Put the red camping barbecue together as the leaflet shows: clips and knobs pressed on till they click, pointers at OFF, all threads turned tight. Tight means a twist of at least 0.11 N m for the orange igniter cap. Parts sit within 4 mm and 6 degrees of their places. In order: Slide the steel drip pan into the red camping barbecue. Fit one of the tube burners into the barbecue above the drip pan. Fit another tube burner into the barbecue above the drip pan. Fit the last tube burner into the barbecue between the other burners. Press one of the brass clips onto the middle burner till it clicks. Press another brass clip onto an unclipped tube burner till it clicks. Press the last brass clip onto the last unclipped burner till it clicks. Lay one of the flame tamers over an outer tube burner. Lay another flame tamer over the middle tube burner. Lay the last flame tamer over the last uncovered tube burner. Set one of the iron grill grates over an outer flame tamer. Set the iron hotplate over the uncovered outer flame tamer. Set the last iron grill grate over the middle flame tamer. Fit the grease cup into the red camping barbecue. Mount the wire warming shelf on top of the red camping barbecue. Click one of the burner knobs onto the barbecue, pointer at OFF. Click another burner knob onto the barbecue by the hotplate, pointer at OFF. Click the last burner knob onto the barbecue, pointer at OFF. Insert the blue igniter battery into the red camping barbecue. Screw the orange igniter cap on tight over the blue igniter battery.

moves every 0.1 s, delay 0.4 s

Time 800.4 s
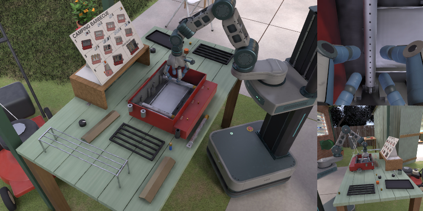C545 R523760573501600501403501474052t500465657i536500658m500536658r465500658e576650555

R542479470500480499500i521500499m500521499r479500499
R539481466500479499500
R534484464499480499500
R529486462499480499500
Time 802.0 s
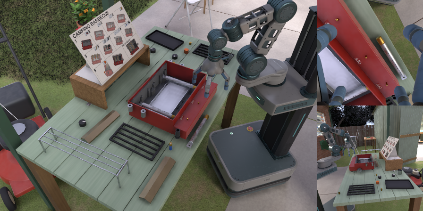C545 R561739514500600501479501402141t500420658i580500658m500580657r420500657e624644534

R493526456499482501500
R494529464499484501500
R496528479499490501500
R498523493499496500500
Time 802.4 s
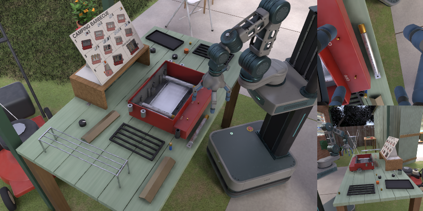C545 R560745496501600501505501400141t500420658i580500658m500580657r420500657e611642524

R499512501
R500504502
R500500501500500501500
hold
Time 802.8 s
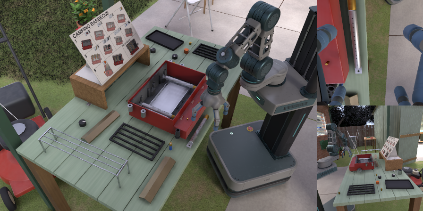C545 R558757483500600500524500403141t500420658i580500658m500580657r420500657e600644515

hold
R499511500
R499524500
R499534501
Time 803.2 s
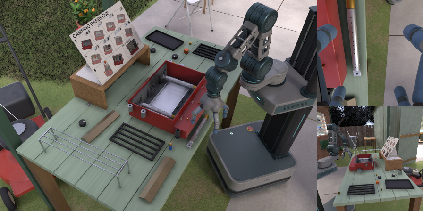C545 R558759483500600500524500403141t500420658i580500658m500580657r420500657e600644515

R499538501500499500500
R499535501
R499530500
R500525500
